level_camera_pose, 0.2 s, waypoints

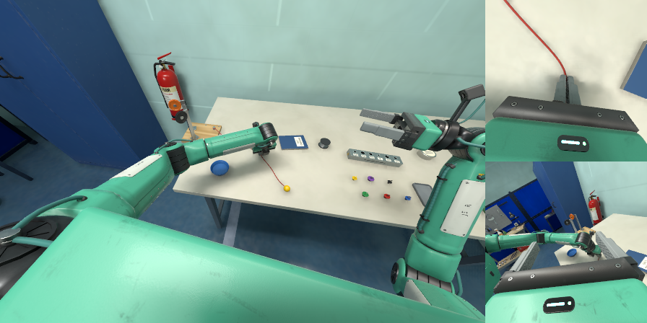R 318 259 342, -86 7 51, 51 26 82, 110. L 95 644 567, -2 94 34, 97 -7 25, 3. Camera 659, 0 78 62, 100 0 0
R579565335414507551551526582110 L524661392498594534597493525003

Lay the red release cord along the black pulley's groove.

R579565336 L522655393498594534597493525000
